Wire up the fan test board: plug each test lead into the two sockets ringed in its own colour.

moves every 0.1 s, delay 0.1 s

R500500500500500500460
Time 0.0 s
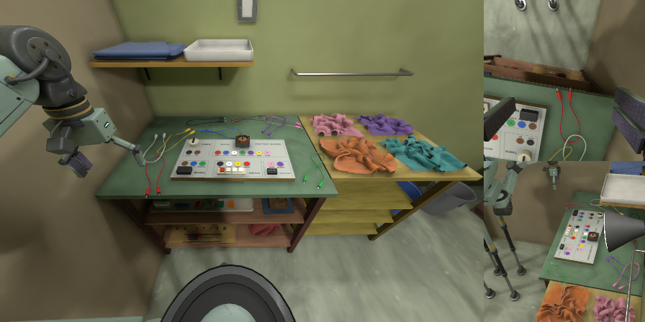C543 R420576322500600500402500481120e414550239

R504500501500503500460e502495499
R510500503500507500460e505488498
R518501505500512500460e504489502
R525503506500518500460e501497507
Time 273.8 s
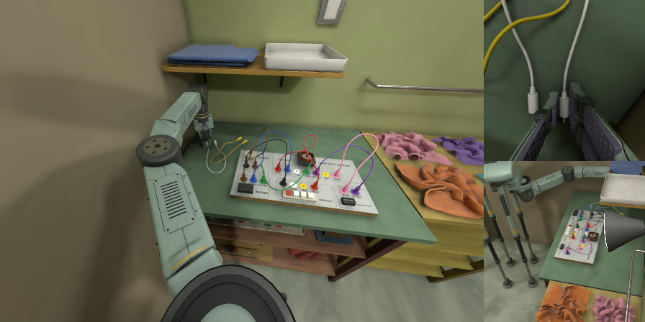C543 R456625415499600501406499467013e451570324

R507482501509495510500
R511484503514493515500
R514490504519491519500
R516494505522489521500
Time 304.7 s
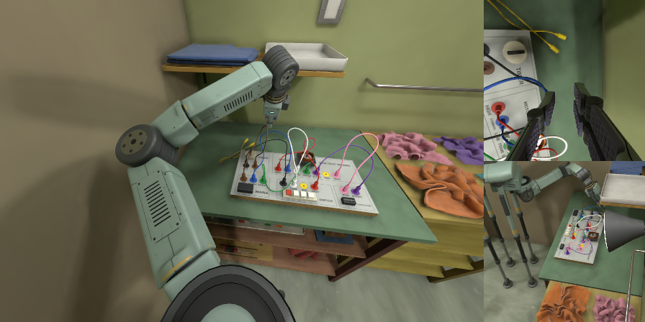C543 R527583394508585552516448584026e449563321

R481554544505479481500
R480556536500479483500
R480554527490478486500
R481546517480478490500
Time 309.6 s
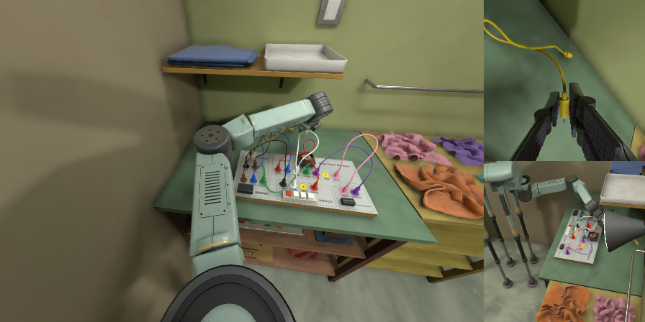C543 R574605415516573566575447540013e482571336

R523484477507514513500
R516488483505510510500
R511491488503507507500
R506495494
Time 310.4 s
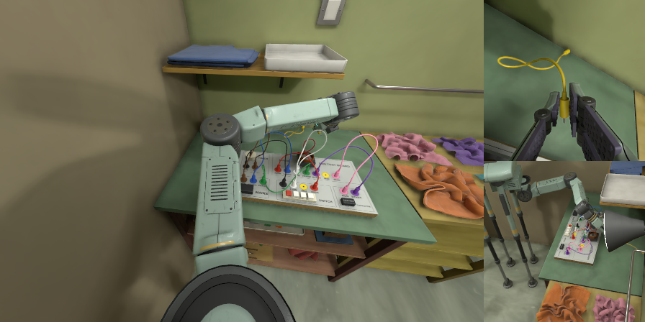C543 R584598406517569570590461517013e488562335

R502495493502503503500
R504490486505505506500
R507483477507507509500
R509480469508509512500
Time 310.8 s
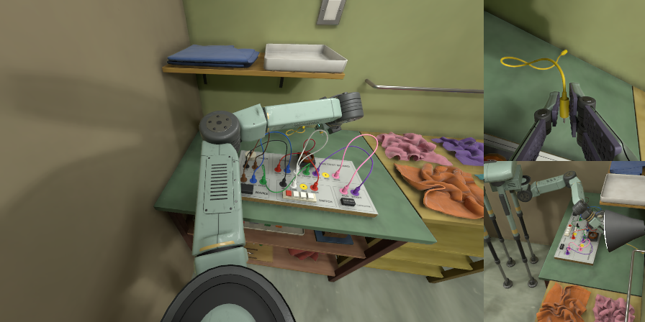C543 R586595402516567572593465511013e488560335

R508481459508510515500
R504485450509510516500e504486495
R500491445508508515500e503494497
R496498443506506513500e504504501
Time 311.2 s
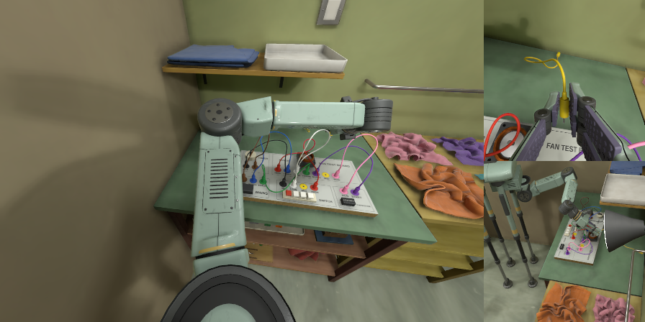C543 R588587384514561578599484495013e489552333

R494500444505504511500e507499500
R494504445504503509500e508494499
R493517450504504505500
R494532461504505501500
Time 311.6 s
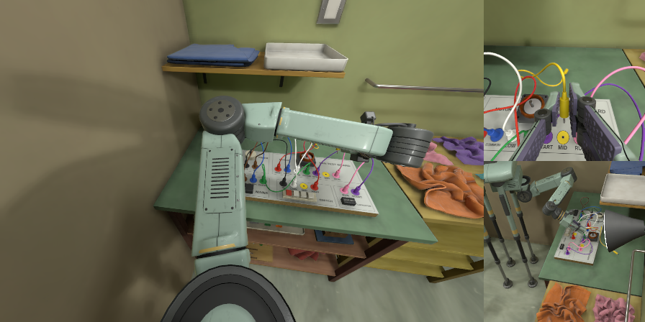C543 R586588361511556582599499487013e491551332

R496545482502504500500
R500550501500503500500e501516505
R503544516499502500500e499513504
R504532523e499511503
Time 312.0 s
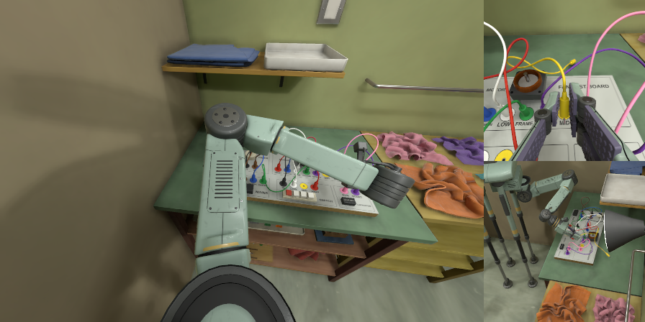C543 R585607357515554583598500482013e492556334

R504520522
R503511517
R502504510
hold
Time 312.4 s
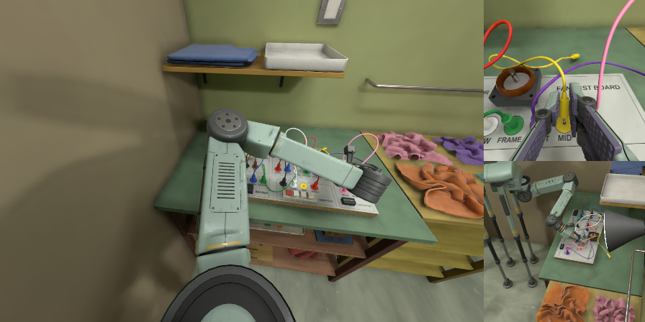C543 R586613364516554582598500481013e491559335

hold
hold
hold
hold
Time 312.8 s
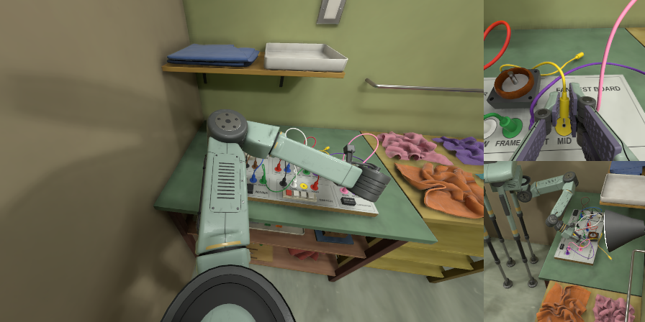C543 R586613364516554582598500481013e491559335

hold
hold
hold
hold
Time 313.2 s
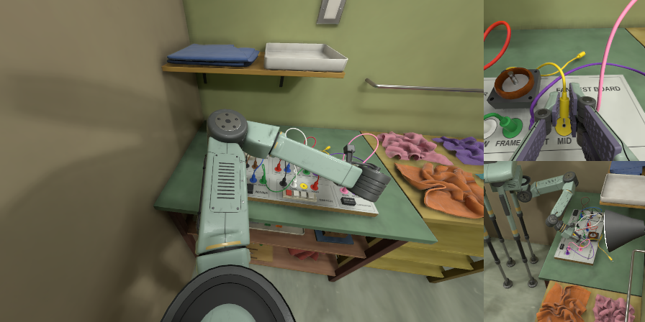C543 R586613364516554582598500481013e491559335

hold
R499503499
R499505498
R500506498
R500505499
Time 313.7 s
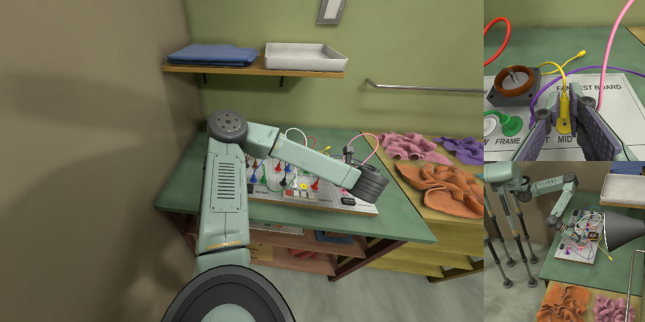C543 R586614363516554583598500481013e491560335

R500504499
R500502499499500500500
R500501499496500501500
R499500498491500502500
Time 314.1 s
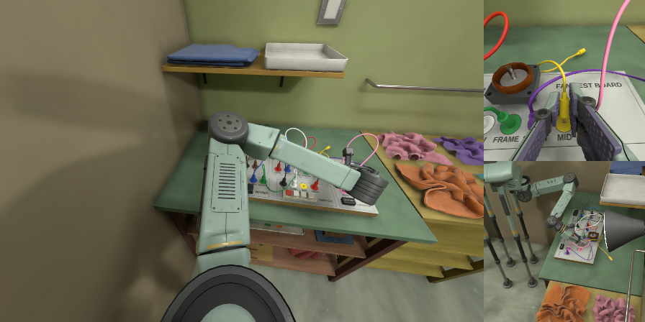C543 R586615363516555582598500481013e492561335

R499499497487500503500
R499498496485500503500
R499499496484500503500
R499499496484500503500
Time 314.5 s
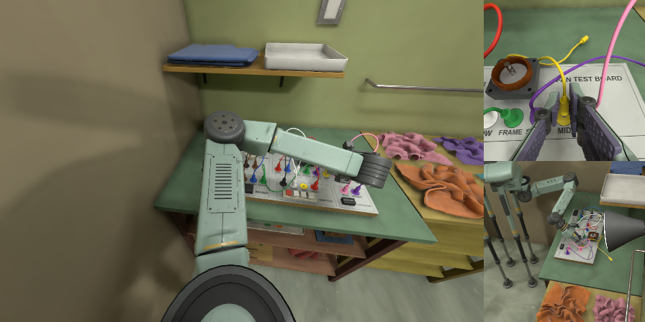C543 R586615362514569571598500481013e490560335

R499499497486500503500
R499499497489500502500
R499499498494500501500
hold
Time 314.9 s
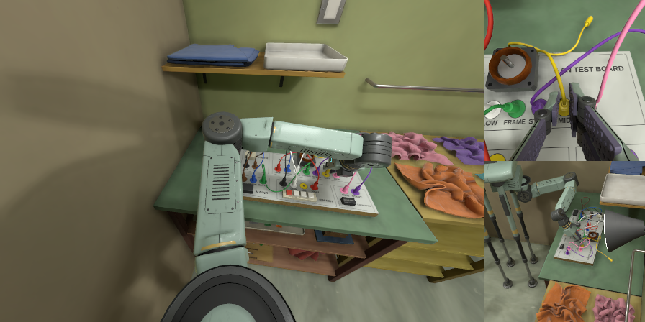C543 R586614361511582556598500481013e489561335

R500500500
hold
R500500500500500501490
R500500501497500501500
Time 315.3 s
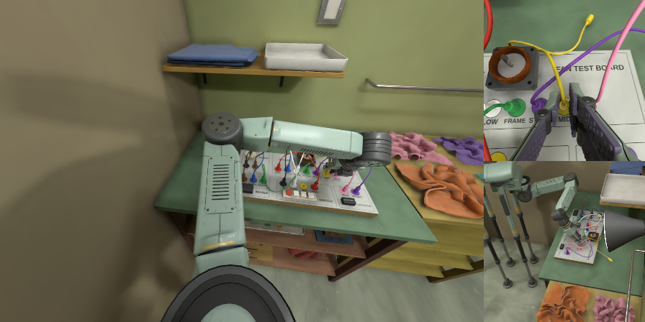C543 R586614361511582556598500481013e489561335

R500501502495500501500
R500503501
R500505500
R500507500
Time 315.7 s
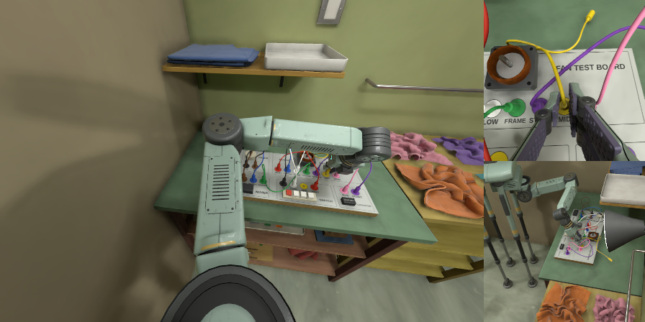C543 R586615361510584553598500481012e489562336

R500508500500500501500
R500509500
R500510500
R499512500
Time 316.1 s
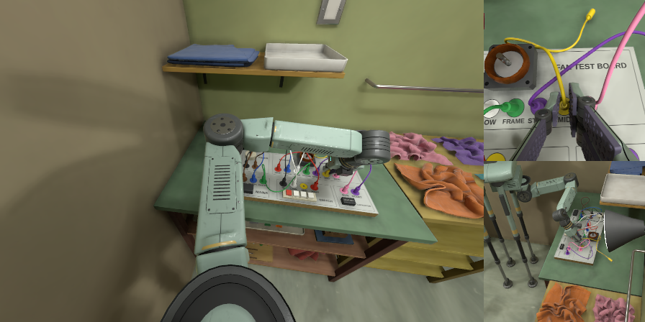C543 R586616362510584554598500481012e490563336

R499514500
R499514501
R499514500
R500517500
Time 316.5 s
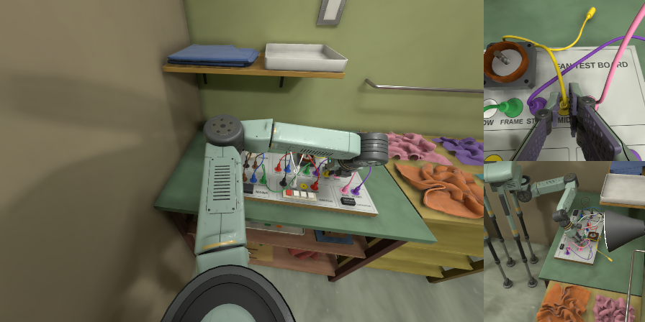C543 R586617362510584554598500481012e490563336

R500519500
R499520500
R501502501500500500500
R500502501499500501500
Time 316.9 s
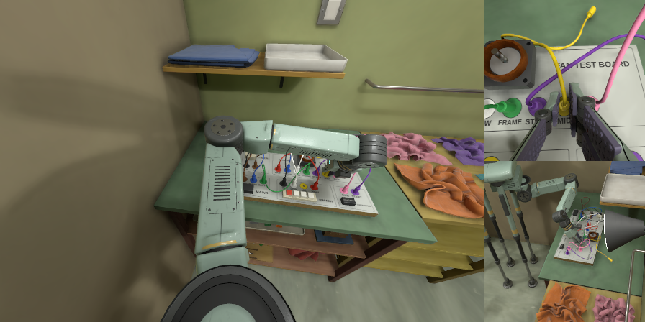C543 R586618362511583554598500482012e490564337

hold
hold
hold
hold
R500501500499500500514
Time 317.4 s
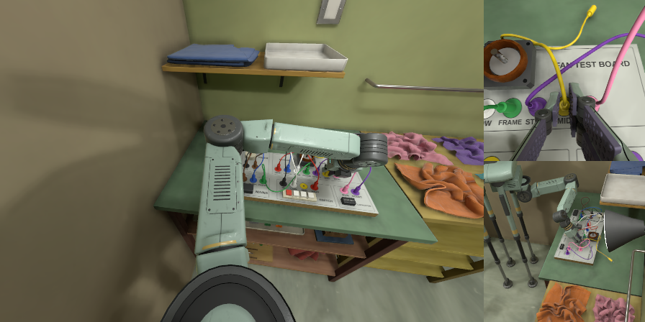C543 R586618362510584554598500482012e490564336

hold
R500499500
R500499500
R500498499
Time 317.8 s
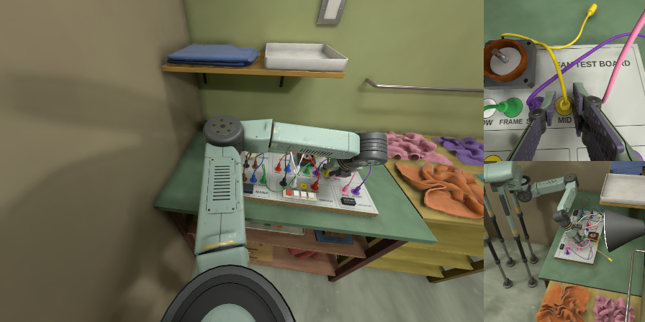C543 R586618361510584553598500482026e490564336

R499493496
R499486492
R498476487500498500500
R497467484499496499500
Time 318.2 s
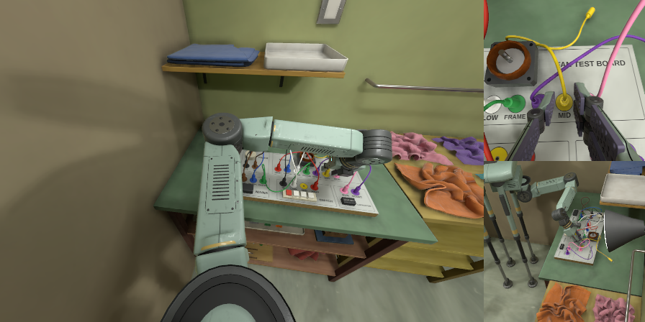C543 R586614359510584553598500482026e489562335

R497455486498492496500
R497446492496486493500
R498443505493479488500
R501451520491474484500
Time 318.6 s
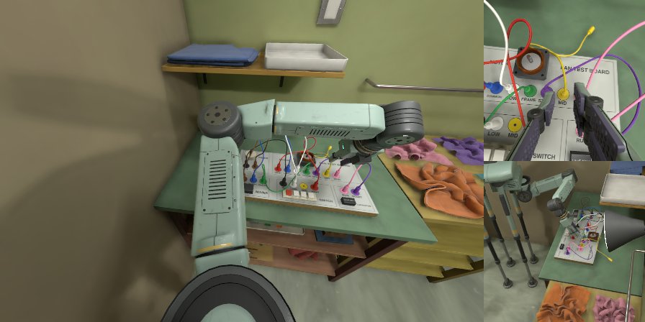C543 R584594354509586551600492497026e490554333

R505468537490470482500
R510486549489468482500
R515507556489467484500
R518520558491466486500
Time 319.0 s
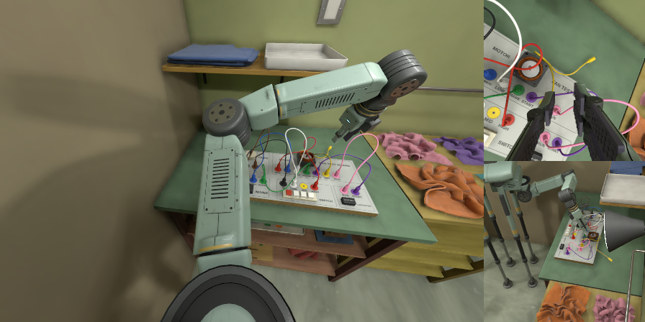C543 R588584373510591540583470546026e496553334

R522534556493466490500
R524542549494467493500
R525550543495466494500
R523552535496466494500
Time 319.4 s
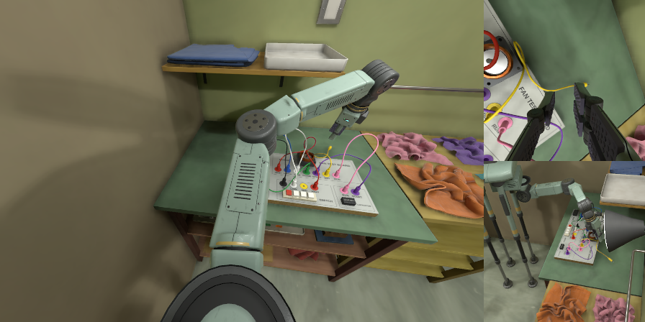C543 R597599394504594533548469582026e516562334

R516548526494465491500
R507537518491467488500
R497525509488470486500
R492515502487475485500
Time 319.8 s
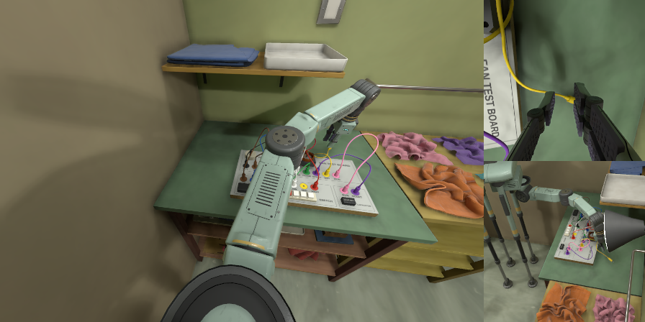C543 R601615401505598521501479598026e528570332

R490509498488479487500
R491507496488483490500
R495507495490488494500
R497507496493492497500
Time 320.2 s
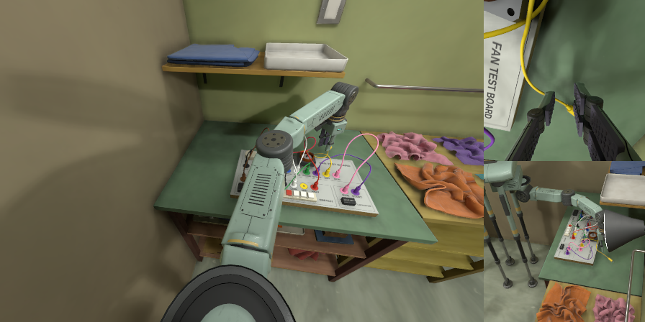C543 R597618400515598509475495597026e523573334

R499505497497496499500
hold
R500500500
hold
